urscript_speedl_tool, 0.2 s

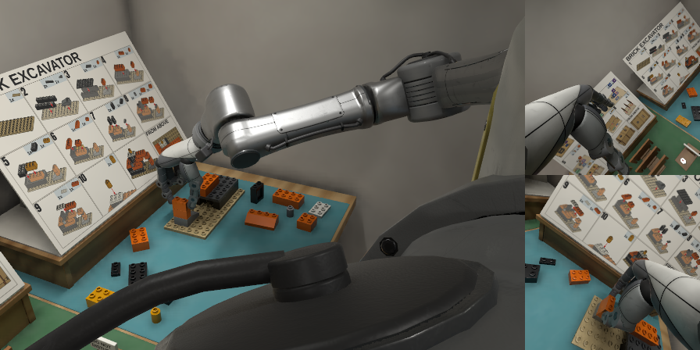R -167 517 802, -2 100 1, -91 -3 41, 18, tips 14 26 134, 17 71 135, 7 49 68, -11 46 60. L -341 212 405, 0 100 0, 77 0 -63, 104, tips 9 10 133, 25 -112 135, 6 -113 135, -11 -113 131. Base. Camera 581, 0 50 87, 100 0 0

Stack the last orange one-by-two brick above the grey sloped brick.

speedl(in_tool([-0.002, 0.001, -0.039, 0.00, 0.00, 0.00]), a=5) # right
rq_move(213) # right
set_thumb([-0.001, -0.005, 0.000]) # right
set_index([-0.002, 0.008, 0.001]) # right
set_middle([0.000, 0.000, 0.000]) # right
set_ring([0.000, 0.000, 0.000]) # right
speedl(in_tool([0.000, 0.000, 0.000, 0.00, 0.00, 0.00]), a=5) # left
rq_move(0) # left
set_thumb([0.000, 0.000, 0.000]) # left
set_index([0.000, 0.000, 0.000]) # left
set_middle([0.000, 0.000, 0.000]) # left
set_ring([0.000, 0.000, 0.000]) # left
set_base([0.000, 0.000, 0.00])
